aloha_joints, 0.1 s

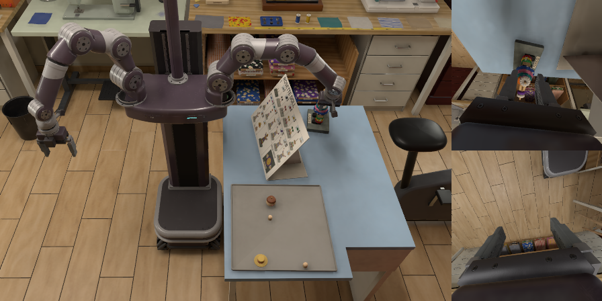R joints 43 7 40 94 0 40 -43, 322 -432 249, 0 0 -100, 0 100 0, 94. L joints 87 33 42 58 -33 49 106, -1 676 193, -40 8 -91, -16 -99 -1, 38. Torso joints 813. Base. Camera 1305 184 1374, -66 2 -75, 1 100 1
[1.510, 0.573, 0.735, 1.014, -0.569, 0.847, 1.857, 0.40, 0.749, 0.122, 0.690, 1.638, -0.001, 0.693, -0.748, 1.00, 0.813, 0.000, 0.000, 0.000]

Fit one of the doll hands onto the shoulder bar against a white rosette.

[1.415, 0.570, 0.738, 1.021, -0.487, 0.856, 1.923, 0.40, 0.749, 0.122, 0.689, 1.638, -0.001, 0.694, -0.748, 1.00, 0.813, 0.000, 0.000, 0.000]
